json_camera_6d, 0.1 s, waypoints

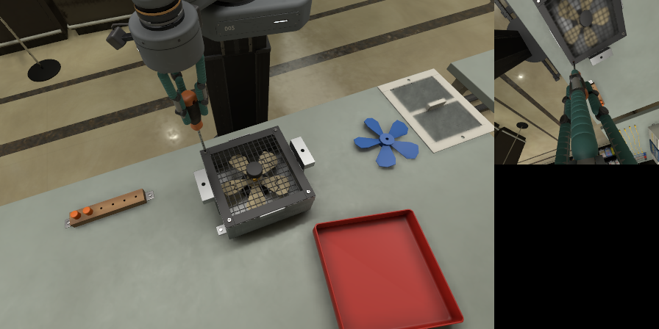R -112 -112 572, 4 50 86, 56 70 -44, 31. Base. Camera 687, -4 -50 -86
{"arm": {"position": [-0.112, -0.112, 0.572], "rotation": [0.827, -0.503, 0.250, 0.560, 0.704, -0.437], "gripper": 0.031}, "base": [0.000, 0.000, 0.000]}

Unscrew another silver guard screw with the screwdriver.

{"arm": {"position": [-0.112, -0.110, 0.573], "rotation": [0.757, -0.577, 0.307, 0.653, 0.641, -0.404], "gripper": 0.022}, "base": [0.000, 0.000, 0.000]}
